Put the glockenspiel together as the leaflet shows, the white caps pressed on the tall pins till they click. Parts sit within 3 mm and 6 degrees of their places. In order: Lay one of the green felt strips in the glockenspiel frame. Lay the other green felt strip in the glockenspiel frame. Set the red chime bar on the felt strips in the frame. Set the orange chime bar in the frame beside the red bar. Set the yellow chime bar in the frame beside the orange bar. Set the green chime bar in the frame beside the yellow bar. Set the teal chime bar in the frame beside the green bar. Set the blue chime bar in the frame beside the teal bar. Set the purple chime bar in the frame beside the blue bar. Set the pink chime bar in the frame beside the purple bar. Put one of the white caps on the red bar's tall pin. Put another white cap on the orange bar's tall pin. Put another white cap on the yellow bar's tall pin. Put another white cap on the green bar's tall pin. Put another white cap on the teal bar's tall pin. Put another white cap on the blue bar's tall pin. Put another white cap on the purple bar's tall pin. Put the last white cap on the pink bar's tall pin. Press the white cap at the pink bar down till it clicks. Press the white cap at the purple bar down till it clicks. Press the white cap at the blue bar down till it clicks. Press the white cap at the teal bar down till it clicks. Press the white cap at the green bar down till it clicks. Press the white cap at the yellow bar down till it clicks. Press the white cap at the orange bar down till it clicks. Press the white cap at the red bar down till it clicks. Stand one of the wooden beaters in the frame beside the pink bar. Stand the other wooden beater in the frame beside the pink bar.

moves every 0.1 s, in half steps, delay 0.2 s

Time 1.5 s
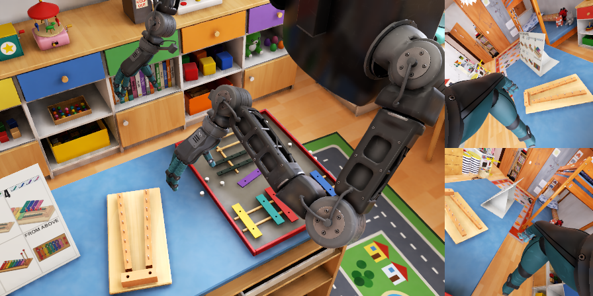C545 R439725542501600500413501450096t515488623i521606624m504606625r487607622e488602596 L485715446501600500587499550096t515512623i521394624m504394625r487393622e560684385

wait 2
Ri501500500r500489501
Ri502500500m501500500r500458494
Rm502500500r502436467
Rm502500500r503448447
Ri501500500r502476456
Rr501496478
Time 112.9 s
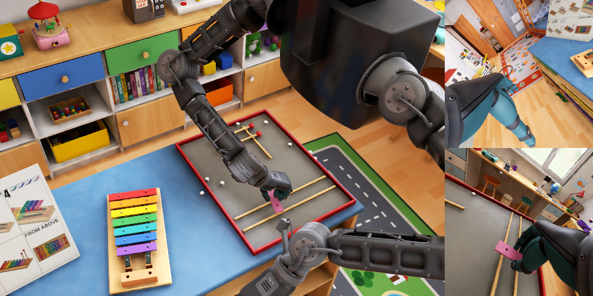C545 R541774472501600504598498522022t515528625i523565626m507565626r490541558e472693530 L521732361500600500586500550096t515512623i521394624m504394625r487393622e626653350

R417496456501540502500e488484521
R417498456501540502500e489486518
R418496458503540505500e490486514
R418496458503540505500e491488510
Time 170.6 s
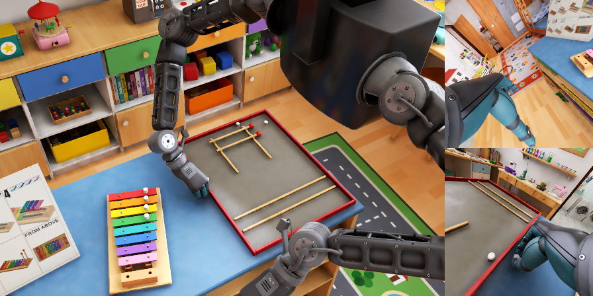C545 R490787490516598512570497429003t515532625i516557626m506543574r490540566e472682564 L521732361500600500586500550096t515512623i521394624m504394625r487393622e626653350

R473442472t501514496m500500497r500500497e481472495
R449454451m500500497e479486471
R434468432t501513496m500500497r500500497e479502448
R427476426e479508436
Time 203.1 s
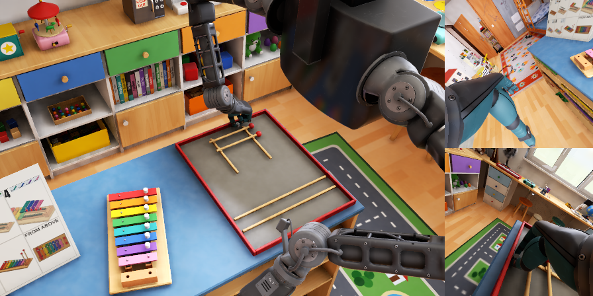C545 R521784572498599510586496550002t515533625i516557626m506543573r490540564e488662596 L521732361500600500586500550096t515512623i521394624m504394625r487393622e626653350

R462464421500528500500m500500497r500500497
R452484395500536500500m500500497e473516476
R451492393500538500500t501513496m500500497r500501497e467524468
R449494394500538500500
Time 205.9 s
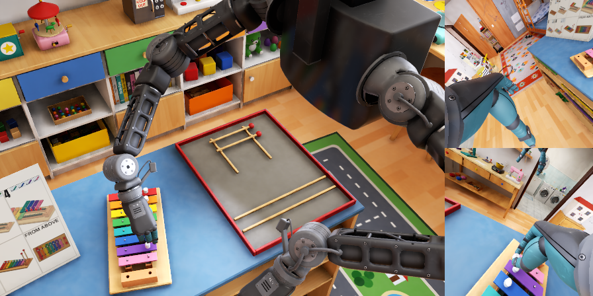C545 R455769429511599500533497406002t515534624i516557625m507545562r490543555e467685525 L521732361500600500586500550096t515512623i521394624m504394625r487393622e626653350

hold
R498500499
hold
hold
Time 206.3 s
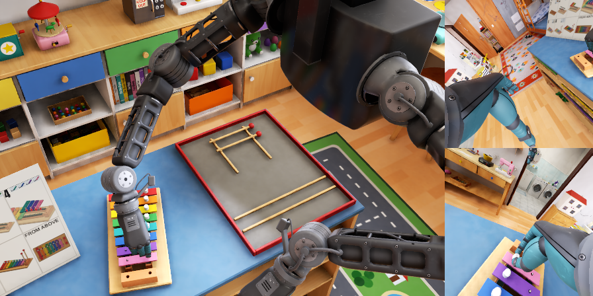C545 R454774425511599500529497404002t515534624i516557625m507545562r490543555e468687522 L521732361500600500586500550096t515512623i521394624m504394625r487393622e626653350

R500506500499500502500
R500508500498500501500
R502510499498500501500
R502508501
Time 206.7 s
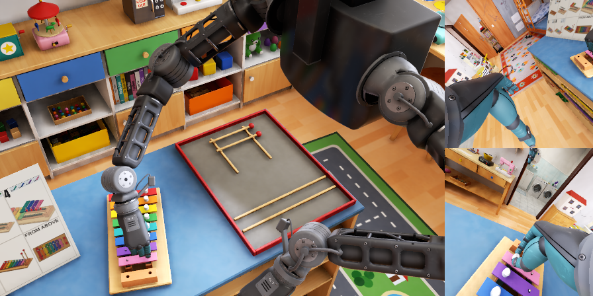C545 R454775425510600499529496404002t515534624i516557625m507545562r490543555e469688522 L521732361500600500586500550096t515512623i521394624m504394625r487393622e626653350

R500510500
R500508500
R500506500
hold
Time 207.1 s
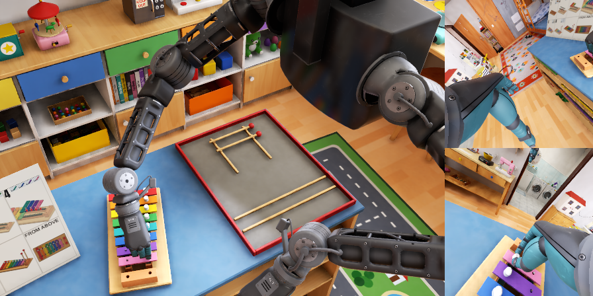C545 R454776425509600499529496404002t515534624i516557625m507545562r490543555e469688521 L521732361500600500586500550096t515512623i521394624m504394625r487393622e626653350

hold
hold
Rt500507498i501493498
Rt500501500i500499500
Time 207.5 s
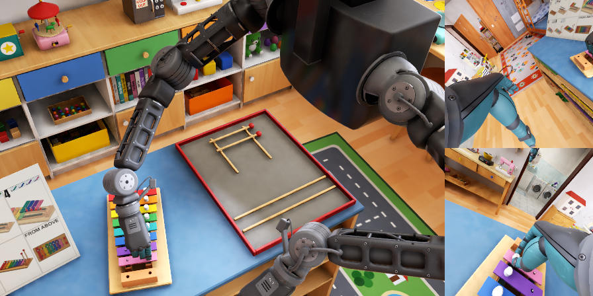C545 R454777425509600498529496404002t515534624i516557625m507545562r490543555e470689521 L521732361500600500586500550096t515512623i521394624m504394625r487393622e626653350

Rt500498500i500502500
Rt500496500i499504500
Rt500494499i499507499m500500502r500499503
Rt500495500m500497504r500498506
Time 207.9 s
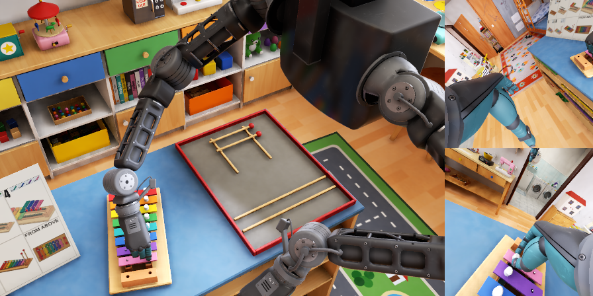C545 R454777425509600499529496404006t515532624i516560626m507545562r490543555e470689521 L521732361500600500586500550096t515512623i521394624m504394625r487393622e626653350

Rt500498500m500500506r500498508
Ri500501500m500498506r500498506
Rm499500507r500499505
hold
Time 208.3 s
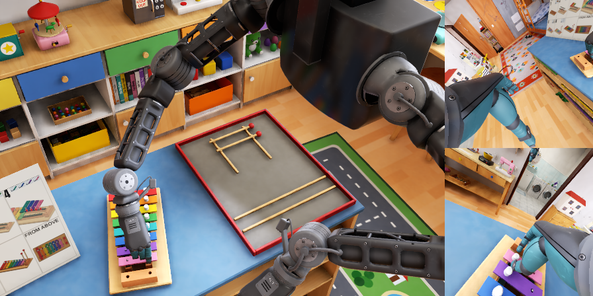C545 R454777425509600499529496404012t515528624i515566625m507544568r490540563e470689521 L521732361500600500586500550096t515512623i521394624m504394625r487393622e626653350

R500496500m500501504
R500492500
R500480500498500499500
R500464500496500499500
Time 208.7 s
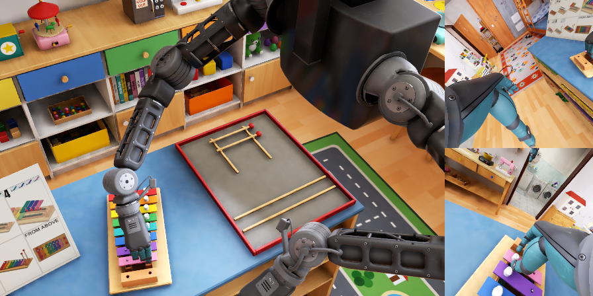C545 R454776425509600499529496404011t515528624i515566625m506543573r490540566e470689521 L521732361500600500586500550096t515512623i521394624m504394625r487393622e626653350

R499464504488502497500e488490530
R496482507479504492500
R497498510474506491500
R500504508472506490500
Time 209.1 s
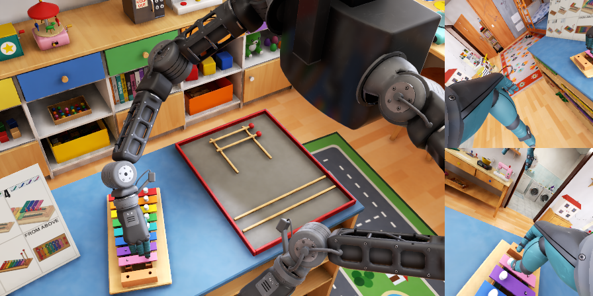C545 R454770425511599493528490405011t515528624i515565625m507543574r490540566e468687525 L521732361500600500586500550096t515512623i521394624m504394625r487393622e626653350

R498504508475504493500
R496504507481502495500
R497502503487502496500
hold
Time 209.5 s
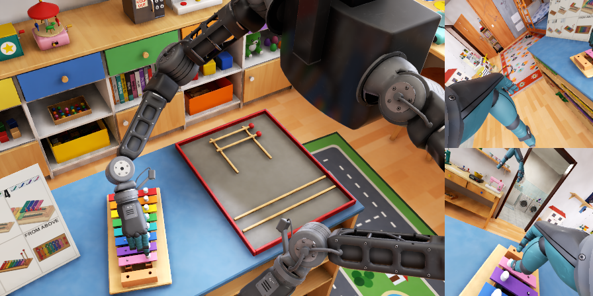C545 R453770426517595473524470408011t515528624i515565625m507543574r490540566e473694532 L521732361500600500586500550096t515512623i521394624m504394625r487393622e626653350

hold
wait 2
Rt504502500i500504501m499500502
Rt527513498i499521501m499500514r500499507
Rt546532486i501551492m497529546r498508533
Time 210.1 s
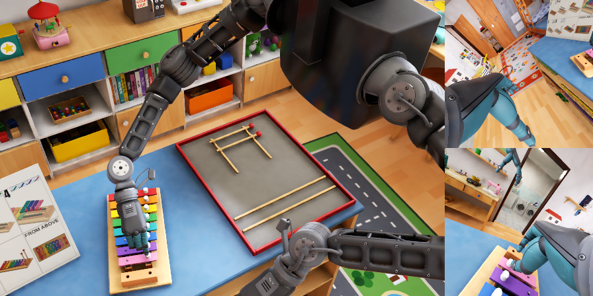C545 R453770426517594470523467408011t515528624i515566625m507543574r490540566e474695533 L521732361500600500586500550096t515512623i521394624m504394625r487393622e626653350

Rt547549469i508566477m497581544r495549553
Rt523558457i511555472m497602516r492593533
Rt496549461i508526482m501579487r491593503
Rt491527477i505509492m502535481r498561479
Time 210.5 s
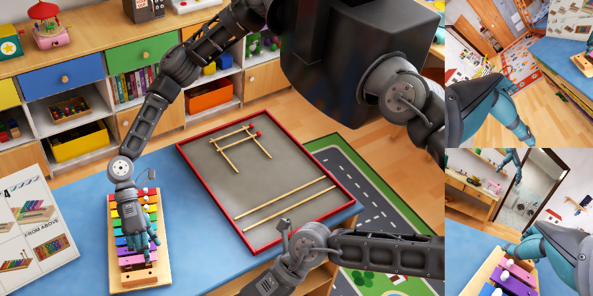C545 R453770426517594470523467408028t566564606i519624614m503592626r486562613e474695533 L521732361500600500586500550096t515512623i521394624m504394625r487393622e626653350

Rt493508494i501498503m502508494
Rt499492506i496481516m500484510r502498501
Rt493478513i491448527m499430515r503451520
Rt482466512i492420521m501402482r506409500
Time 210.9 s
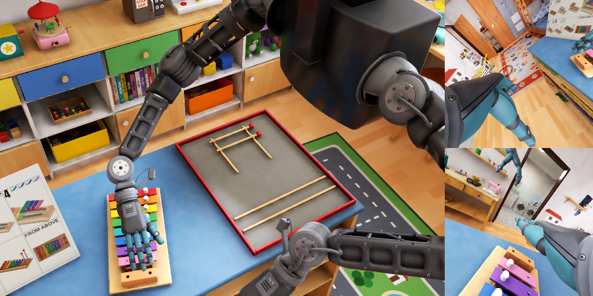C545 R453770426517594470523467408028t561601575i526640601m504648607r482642601e474695533 L521732361500600500586500550096t515512623i521394624m504394625r487393622e626653350

Rt469457501i496433509m502419455r507410463
Rt469463493r506446451
Rt479476495
Rt492491496i500495499m500499494r501498490
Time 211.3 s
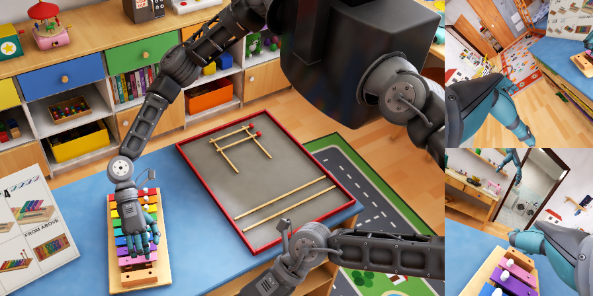C545 R453770426517594470523467408000t538562587i516560628m506546587r489545590e474695533 L521732361500600500586500550096t515512623i521394624m504394625r487393622e626653350

Rt496496498i500495499m500500498r500500494
R500506500r500500495
R501518498i500498499r500501496
R502524499t499499499i500498499
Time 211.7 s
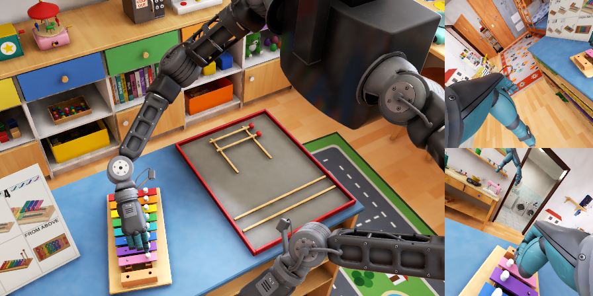C545 R453771426517594470523467408000t523546581i517551626m506544575r490540569e474695532 L521732361500600500586500550096t515512623i521394624m504394625r487393622e626653350

R502520501
R501516502i500499500
R501518502
R503520503i500502501
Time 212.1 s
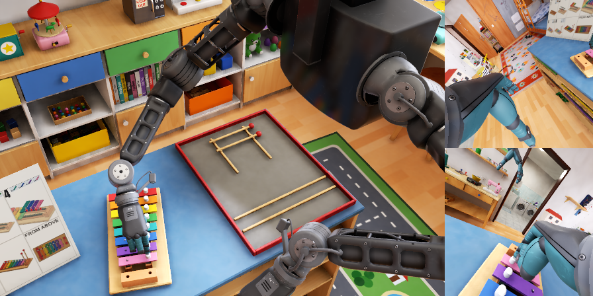C545 R453775426517594470523467408000t521545580i517549624m506544575r490540566e476697530 L521732361500600500586500550096t515512623i521394624m504394625r487393622e626653350

R503522505i500499500
R503518505
R503508503
R501498504
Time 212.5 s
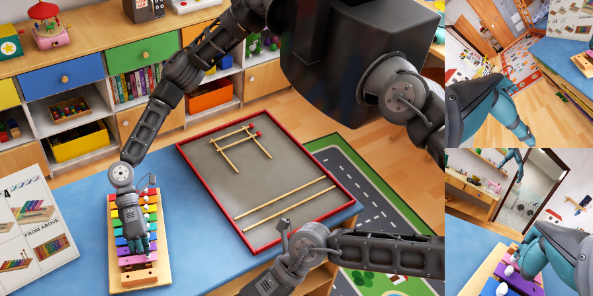C545 R453775426517594469523466409000t521544580i517548625m506544575r490540566e477698530 L521732361500600500586500550096t515512623i521394624m504394625r487393622e626653350

R500486508
R497482524e487486532
R491488547e489488547
R490498551
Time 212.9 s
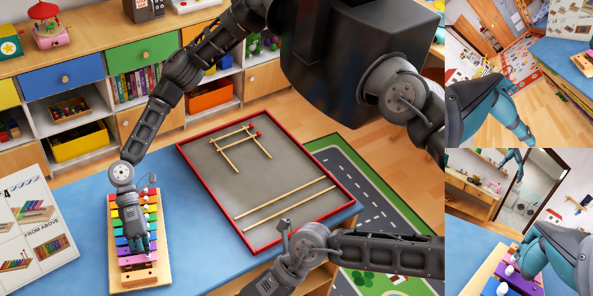C545 R453774427517594470523467408000t521544580i517548625m506544575r490540566e476697531 L521732361500600500586500550096t515512623i521394624m504394625r487393622e626653350

R496502528
hold
hold
hold
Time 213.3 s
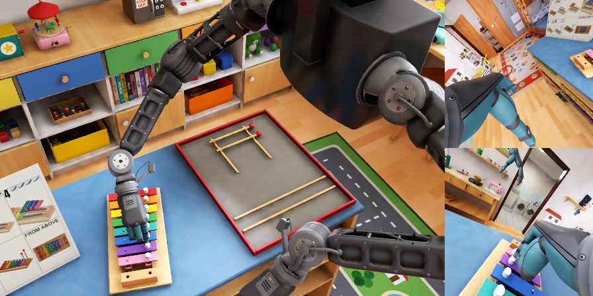C545 R452773435517594470523467408000t521544580i517548625m506544575r490540566e475696539 L521732361500600501586500550096t515512623i521394624m504394625r487393622e626653350

R501508502
R502516501
R502520501
R501518502
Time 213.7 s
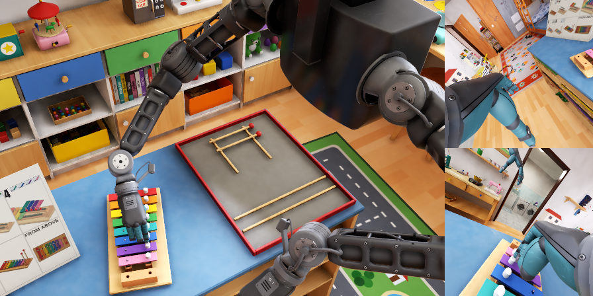C545 R452774435517594470523467408000t521544580i517548625m506544575r490540566e475696538 L521732361500600500586500550096t515512623i521394624m504394625r487393622e626653350

R501522504
R502522507
R501514504
R500504506
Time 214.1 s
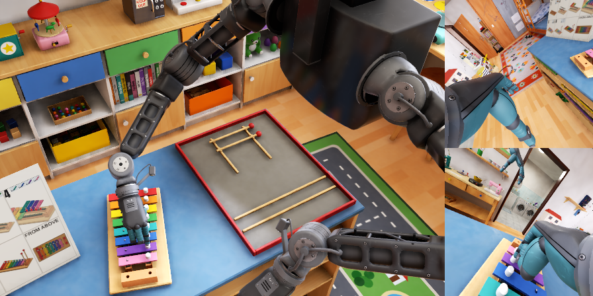C545 R452775434518594469523466409000t521544580i517548625m506544575r490540566e476697537 L521732361500600500586500550096t515512623i521394624m504394625r487393622e626653350

R500492508
R498484514
R493486533
R490494551
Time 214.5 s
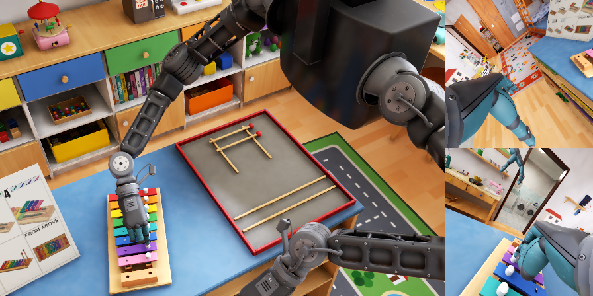C545 R452775435517594470523467408000t521544580i517549625m506544575r490540566e476697538 L521732361500600500586500550096t515512623i521394624m504394625r487393622e626653350

R494500542e497490532
hold
R499498498
hold
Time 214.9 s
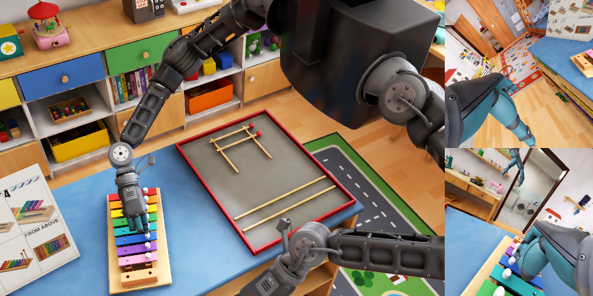C545 R451773443517594471523467408000t521544580i517548625m506544575r490540566e475695546 L521732361500600501587500550096t515512623i521394624m504394625r487393622e626653350

hold
hold
R500508500
R501516502
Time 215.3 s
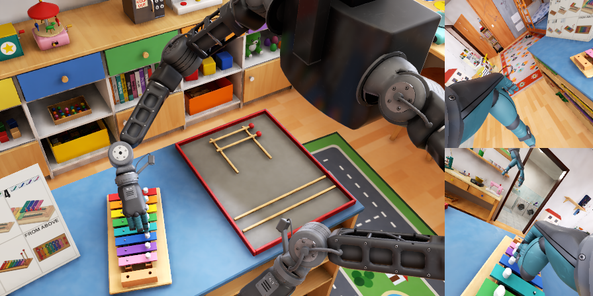C545 R451773443517594470523467408000t521544580i517548625m506544575r490540566e475695546 L521732361500600500586500550096t515512623i521394624m504394625r487393622e626653350

R503520503
R503518503
R503522503
R503522505
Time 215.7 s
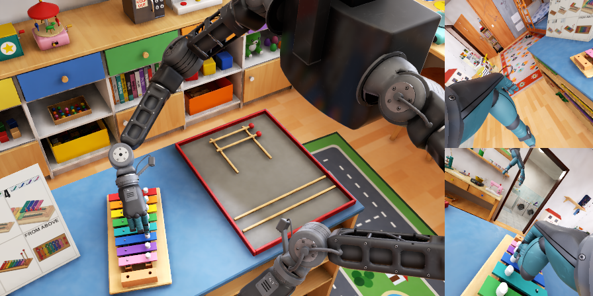C545 R451775443517594470523467409000t521544580i517548625m506544575r490540566e476696545 L521732361500600500586500550096t515512623i521394624m504394625r487393622e626653350

R503514505
R503504505
R502492507
R501484513
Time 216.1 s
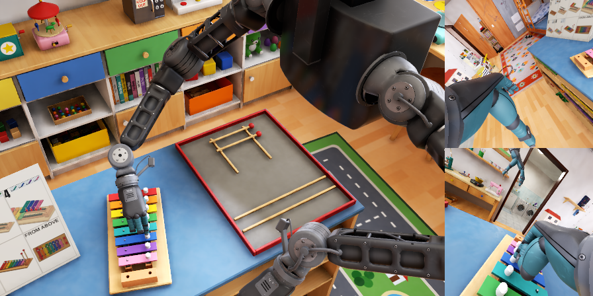C545 R451775443518594469523466409000t521544580i517548625m506544575r490540566e476696544 L521732361500600500586500550096t515512623i521394624m504394625r487393622e626653350

R493486533
R490494551
R494500542
hold
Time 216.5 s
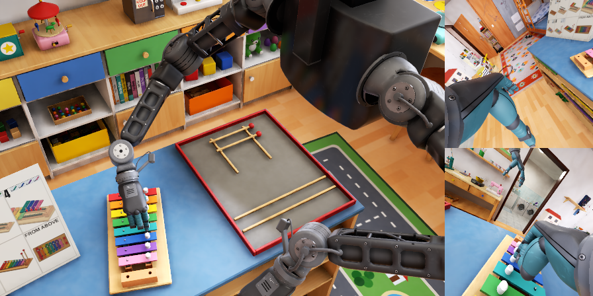C545 R450773446517594470523467408000t521544580i517548625m506544575r490540566e475695548 L521732361500600500586500550096t515512623i521394624m504394625r487393622e626653350

hold
hold
R500508500
R500516500
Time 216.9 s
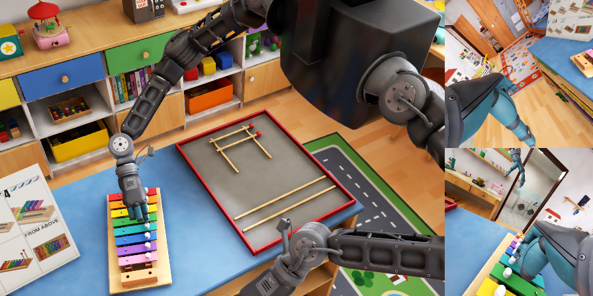C545 R450773451517594470523467408000t521544580i517548625m506544575r490540566e476694552 L521732361500600500586500550096t515512623i521394624m504394625r487393622e626653350

R502520501
R501518502
R503522505
R505522505
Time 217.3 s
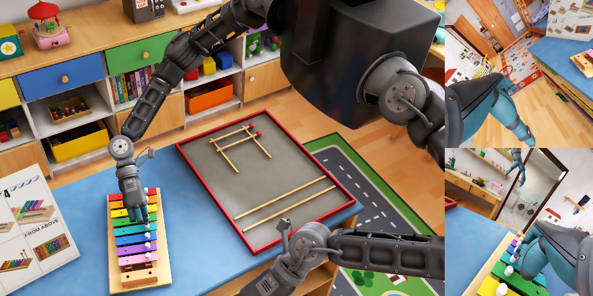C545 R450775451517594470523467409000t521544580i517548625m506544575r490540566e477695551 L521732361500600500586500550096t515512623i521394624m504394625r487393622e626653350

R503514505
R503504505e493492504
R500492506
R499484512i500498499
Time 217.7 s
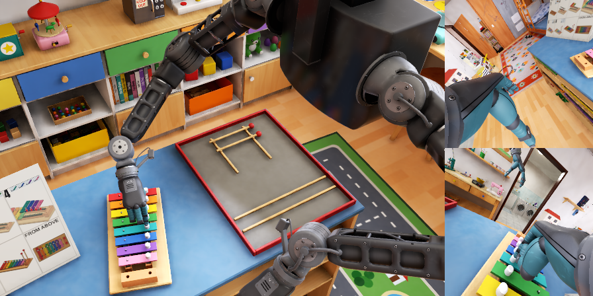C545 R450775451517594470523466409000t521544580i517549625m506544575r490540566e477695551 L521732361500600500586500550096t515512623i521394624m504394625r487393622e626653350

R495486534
R492494552
R494500542
R498500516i500499500
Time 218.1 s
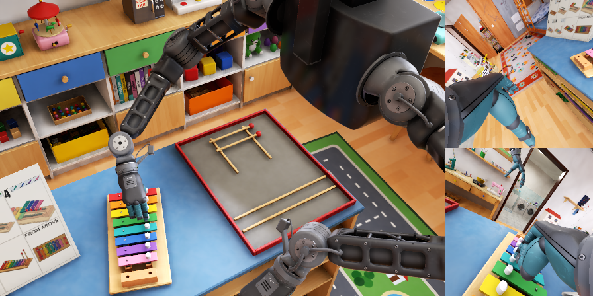C545 R449773456517594470523467408000t521544580i517547624m506544575r490540566e476693557 L521732361500600500586500550096t515512623i521394624m504394625r487393622e626653350

hold
R501500498i500500501
hold
hold
